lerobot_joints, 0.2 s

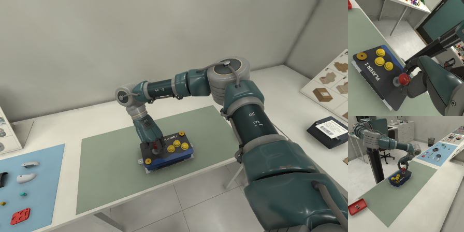R joints 94 21 -112 80 -61 100 36, 472 -75 100, -1 1 -100, -94 -34 0, 38, tips 15 20 124, 24 73 126, 6 74 126, -10 40 65, -21 39 58. Torso joints 690. Base. Head -20 46. Camera 131 -30 611, 65 -24 -72, -34 -94 0
{"j1.pos": 93.5, "j2.pos": 21.1, "j3.pos": -111.6, "j4.pos": 80.5, "j5.pos": -60.7, "j6.pos": 100.3, "j7.pos": 35.6, "grip.pos": 40, "thumb_x.pos": 14.9, "thumb_y.pos": 20.2, "thumb_z.pos": 124.0, "index_x.pos": 23.5, "index_y.pos": 73.4, "index_z.pos": 125.6, "middle_x.pos": 6.0, "middle_y.pos": 73.7, "middle_z.pos": 125.6, "ring_x.pos": -9.8, "ring_y.pos": 40.4, "ring_z.pos": 64.6, "little_x.pos": -21.0, "little_y.pos": 38.8, "little_z.pos": 58.5, "t1.pos": 690.0, "forward.pos": 0.0, "left.pos": 0.0, "turn_left.pos": 0.0, "pan.pos": -20.1, "tilt.pos": 45.8}

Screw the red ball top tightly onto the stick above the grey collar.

{"j1.pos": 95.5, "j2.pos": 17.5, "j3.pos": -113.6, "j4.pos": 86.9, "j5.pos": -73.2, "j6.pos": 104.4, "j7.pos": 15.6, "grip.pos": 40, "thumb_x.pos": 15.1, "thumb_y.pos": 20.3, "thumb_z.pos": 124.1, "index_x.pos": 23.5, "index_y.pos": 73.3, "index_z.pos": 125.6, "middle_x.pos": 5.6, "middle_y.pos": 74.1, "middle_z.pos": 125.6, "ring_x.pos": -9.9, "ring_y.pos": 40.1, "ring_z.pos": 65.1, "little_x.pos": -20.6, "little_y.pos": 38.8, "little_z.pos": 58.9, "t1.pos": 689.9, "forward.pos": 0.0, "left.pos": 0.0, "turn_left.pos": 0.0, "pan.pos": -20.2, "tilt.pos": 45.8}
